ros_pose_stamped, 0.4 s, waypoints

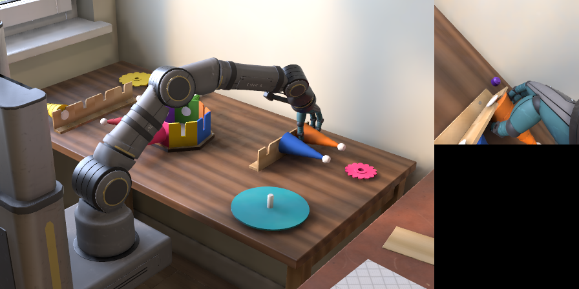R 636 -156 44, 0 0 -100, 100 0 0, 42, tips 12 12 104, 18 68 105, 3 65 105. Base. Camera -733 -1004 844, 67 57 -46, 65 -76 1
pose: {position: {x: 0.6360, y: -0.1560, z: 0.0444}, orientation: {x: -0.708, y: -0.706, z: -0.001, w: 0.001}}
gripper: {position: 0.0418}
thumb: {thumb_x: 0.0125, thumb_y: 0.0122, thumb_z: 0.1045}
index: {index_x: 0.0179, index_y: 0.0677, index_z: 0.1051}
middle: {middle_x: 0.0032, middle_y: 0.0655, middle_z: 0.1049}
base: {forward: 0.0000, left: 0.0000, turn_left: 0.000}

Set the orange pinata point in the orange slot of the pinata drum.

pose: {position: {x: 0.6336, y: -0.1499, z: 0.1102}, orientation: {x: -0.701, y: -0.713, z: 0.000, w: 0.003}}
gripper: {position: 0.0272}
thumb: {thumb_x: 0.0144, thumb_y: 0.0330, thumb_z: 0.1005}
index: {index_x: 0.0175, index_y: 0.0533, index_z: 0.1031}
middle: {middle_x: 0.0033, middle_y: 0.0582, middle_z: 0.1032}
base: {forward: 0.0000, left: -0.0002, turn_left: 0.000}
